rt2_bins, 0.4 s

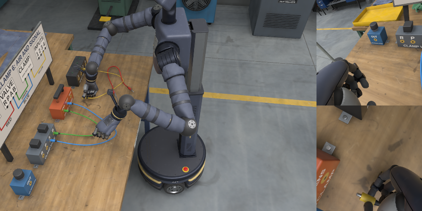R 557 56 35, 37 62 -69, -15 -69 -71, 2, tips 18 35 105, 19 58 108, 7 45 62, -10 43 55, -22 43 50. L 401 480 217, 14 -19 -97, -82 -57 -1, 14, tips 17 -26 106, 17 -68 108, 6 -44 74, -10 -40 66, -22 -39 59. Base. Camera 218 1435 1366, -5 -70 -72, -100 8 0

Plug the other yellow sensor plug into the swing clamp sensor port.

0 147 124 128 129 131 123 255 128 128 128 128 128 128 128 128 128 128 128 128 128 128 128 128 128 128 128 128 128 216 128 128 128 128 128 128 128 128 128 128 128 128 128 128 128 128 128 128
